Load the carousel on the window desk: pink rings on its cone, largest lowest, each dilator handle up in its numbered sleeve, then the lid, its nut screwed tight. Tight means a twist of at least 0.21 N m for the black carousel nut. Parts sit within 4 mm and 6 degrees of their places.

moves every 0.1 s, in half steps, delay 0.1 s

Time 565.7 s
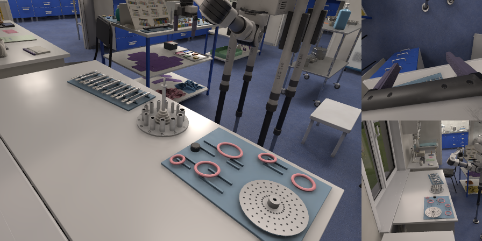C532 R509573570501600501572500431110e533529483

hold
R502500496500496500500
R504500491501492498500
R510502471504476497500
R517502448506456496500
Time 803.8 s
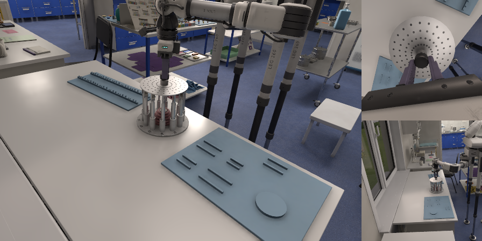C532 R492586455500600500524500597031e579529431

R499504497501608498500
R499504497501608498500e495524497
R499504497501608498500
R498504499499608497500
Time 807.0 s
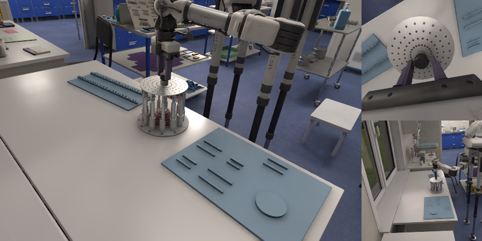C532 R491587455500600500573500432039e577537430

R503500499499388502500
R503500499499386502500
R503502499501386503500
R502502501501388503500
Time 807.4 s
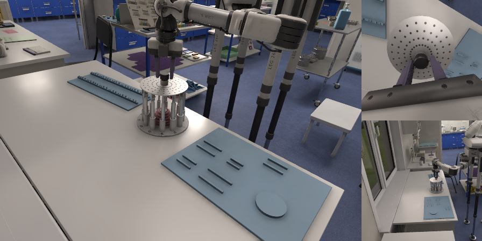C532 R492587455500600500600500507039e578535430

R502502501499388502500e502494501
R502502501500386500500
R503502504500386500500
R504502502499388502500
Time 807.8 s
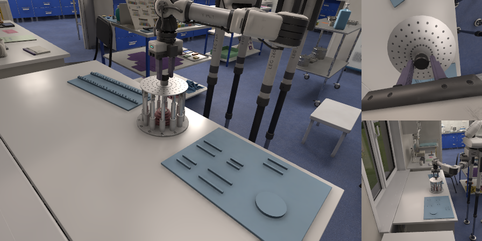C532 R492587455500600500562500578039e579533431

R501502503499388502500
R499500502499386502500
R499500502499386502500
R499502502499388502500
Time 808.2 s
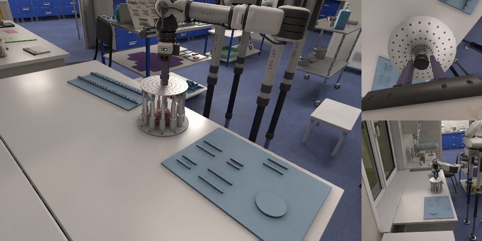C532 R492588456500600499485501599039e579529431

R498502504501388503500e499490502
R498502504501386503500
R499502502499386502500
R497500501500386500500
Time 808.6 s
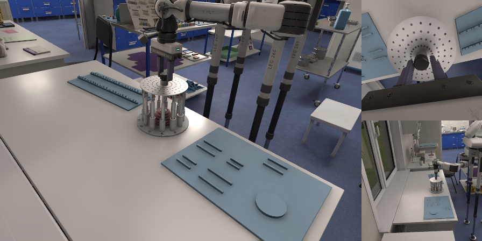C532 R492588456500600500417500556039e579526432

R497500501500388500500
R497502501499388502500e496484503
R498502499499388502500
R496502498499386502500
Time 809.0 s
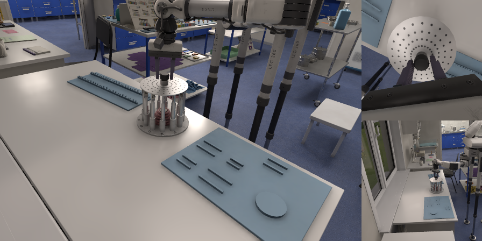C532 R491588456500600500402500478039e578522432

R496500498499386502500
R498500499500394500500
R500500500500432500500e499492502
hold
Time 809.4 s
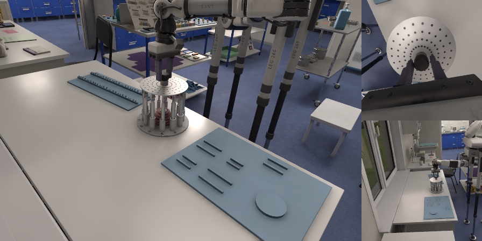C532 R491589456500600500440500420039e577517433

hold
hold
R500500500500500500461
hold
hold
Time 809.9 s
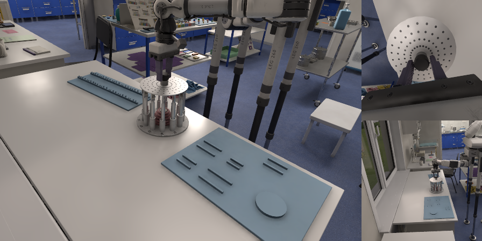C532 R491589456500600500441500419037e578518433

hold
hold
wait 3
R500502500500546500500
R502502501500592500500
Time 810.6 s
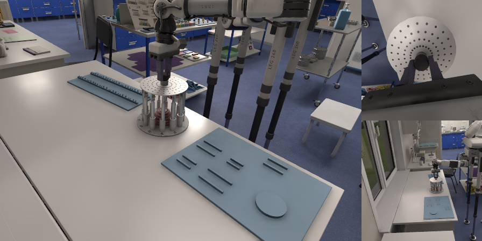C532 R491589456500600500439500421031e578518433

R502502501501612498500
R502502501501614498500
R503502499501614498500
R503502499501614498500e504524496
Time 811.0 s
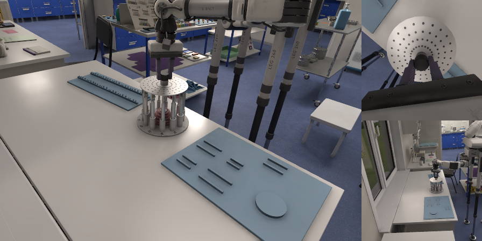C532 R491589456500600500401500490031e579523432

R503502499501614498500
R503502499499614497500
R503502499499614497500e495522497
R501502498500614496500
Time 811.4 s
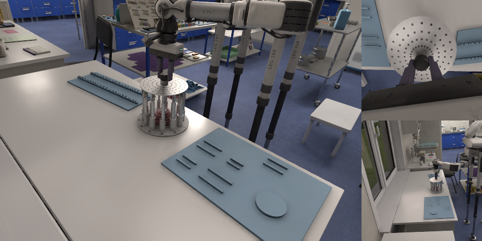C532 R492589456499600500425499566031e580527431

R502502496499614497500
R502502496499614497500
R502502496499614497500
R499502497499612497500
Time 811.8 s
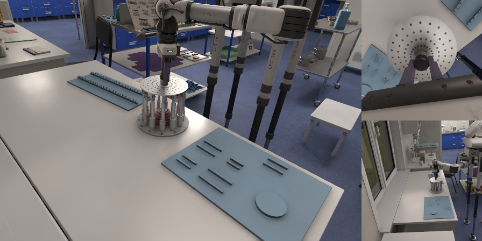C532 R492589456500600500498500600031e580531431

R499502497499612497500e497520496
R499502497501614498500
R499502497501614498500
R498502499499614497500
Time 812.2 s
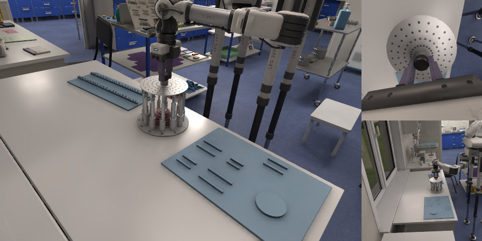C532 R492589455500600500572500569031e579534431

R498502499499614497500
R498502499501614498500
R498502499501614498500
R498502499499614497500e492518498
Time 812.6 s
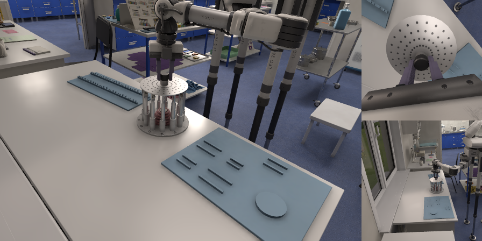C532 R491589455499600500600501494031e579536430

R499502502499614497500
R499502502499614497500
R499502502499614497500
R499502502499614497500
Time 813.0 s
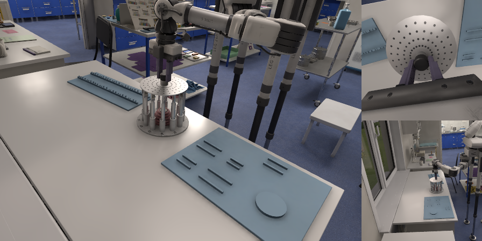C532 R491589455499600500563501423031e578539430

R501502503497614496500
R502502501497606496500
R502502501499568497500
R500500500498526499500
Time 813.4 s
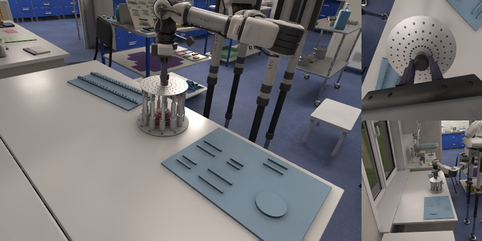C532 R491589456499600500491500400031e577540430

hold
hold
R501500498498500499510
R501500498498500499508
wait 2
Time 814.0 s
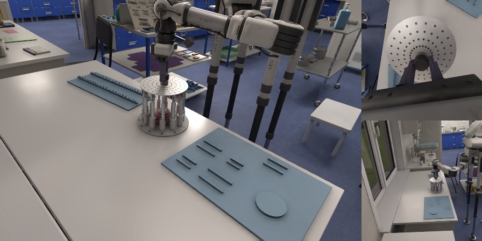C532 R491589456500600500486500401031e577540430

hold
hold
hold
hold
R500500500500454500500e498504499
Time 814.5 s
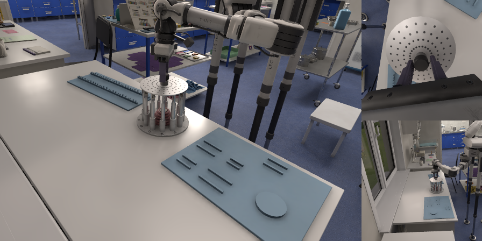C532 R491589455500600500487500401039e577540430

R501500498500408500500
R501500498499388502500
R502500496499386502500
R501500498499386502500
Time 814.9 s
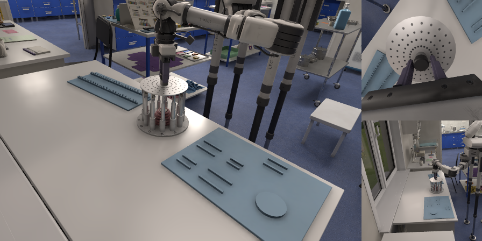C532 R491589455500600499547499412039e577538430

R503502499501386503500
R503502499501388503500e504498502
R503500499500386500500
R502500501500386500500
